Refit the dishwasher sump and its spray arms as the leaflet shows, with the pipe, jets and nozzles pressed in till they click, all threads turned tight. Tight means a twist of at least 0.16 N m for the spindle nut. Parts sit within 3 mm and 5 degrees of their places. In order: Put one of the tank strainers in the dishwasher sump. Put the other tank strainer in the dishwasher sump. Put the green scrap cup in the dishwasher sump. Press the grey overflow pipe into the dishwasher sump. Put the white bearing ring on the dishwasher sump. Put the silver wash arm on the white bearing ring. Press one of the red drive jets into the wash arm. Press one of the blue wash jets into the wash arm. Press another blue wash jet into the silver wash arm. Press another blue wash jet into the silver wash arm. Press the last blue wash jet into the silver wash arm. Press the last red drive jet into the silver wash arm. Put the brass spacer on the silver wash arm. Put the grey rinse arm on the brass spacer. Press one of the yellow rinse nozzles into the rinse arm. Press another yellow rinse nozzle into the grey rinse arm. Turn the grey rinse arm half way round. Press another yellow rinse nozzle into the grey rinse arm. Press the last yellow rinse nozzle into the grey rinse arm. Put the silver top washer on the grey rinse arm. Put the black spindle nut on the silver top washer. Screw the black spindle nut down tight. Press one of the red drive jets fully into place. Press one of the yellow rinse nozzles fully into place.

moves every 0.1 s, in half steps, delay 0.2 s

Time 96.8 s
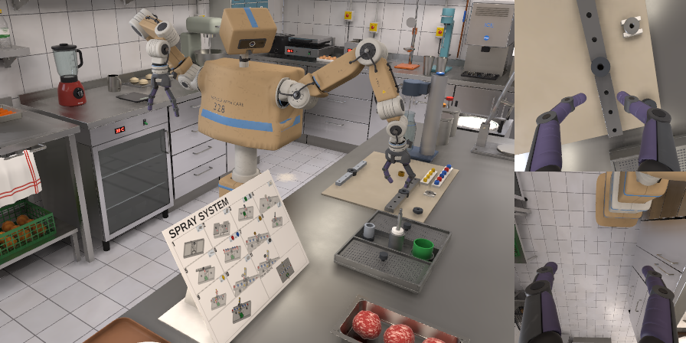C523 R410621675500600500582500443126t500426646i500574647e386546726 L635673626519597517574498433043t500532646i500473645e599559640

L517498516503488497500
hold
hold
hold
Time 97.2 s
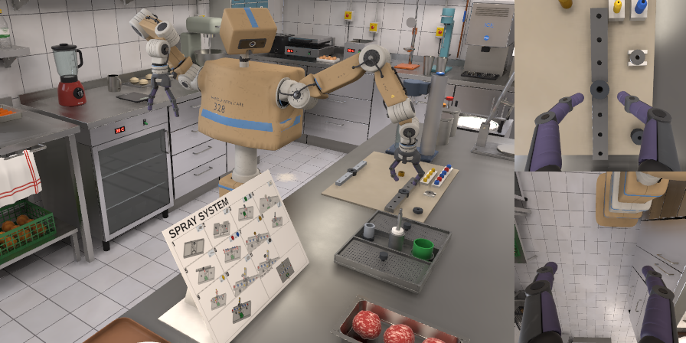C523 R410622675500600500582500443126t500426646i500574647e386546727 L642674631516596524584500445051t500534646i500467647e602563638

L501498503
hold
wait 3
L500510506500502500500
L502526510500504500500
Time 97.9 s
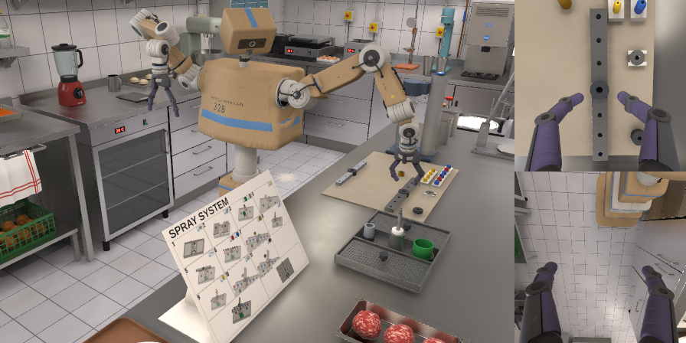C523 R410622675500600500582500443126t500426646i500574647e386546726 L642674631516596524584500445051t500534646i500467647e602564638

L502534510500504500500
L501534509
L500530506500502500500
L498524504
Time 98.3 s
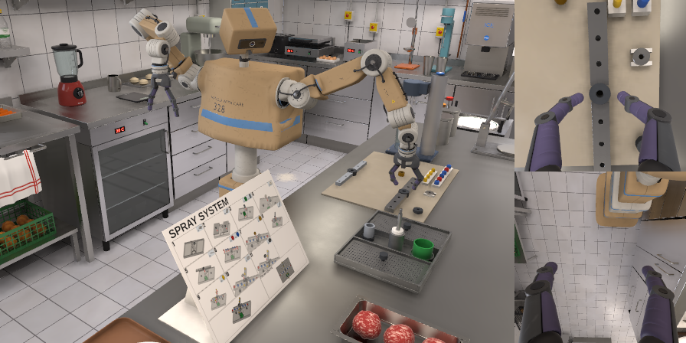C523 R410621675500600500582500443126t500426646i500574647e386546726 L643680632517596524582500443051t500534646i500467647e603567637

L499520502
L499516502
L500510504
L498502504
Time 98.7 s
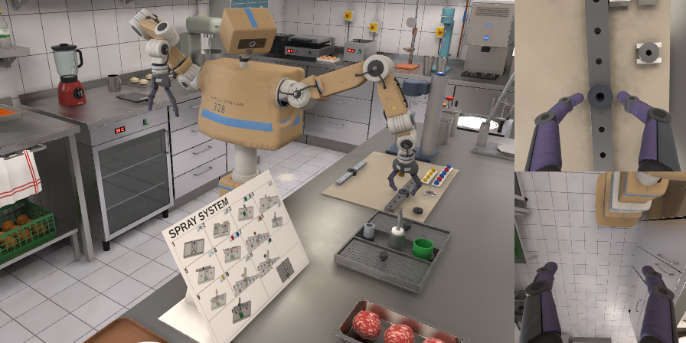C523 R410622675500600500582500443126t500426646i500574647e386546727 L643686633517596524582500443051t500534646i500467647e605571636

hold
L499496502
hold
hold
hold
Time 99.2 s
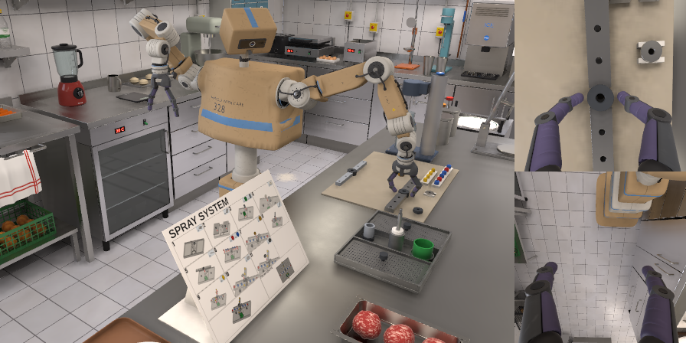C523 R410622675500600500582500443126t500426646i500574647e386546727 L643687633517596524582500443051t500534646i500467647e605572635

Lt500495500i500506500
L500498504
Lt500495500
Lt500495500i500506500
Lt500495500i500506500
Lt500495500i500506500
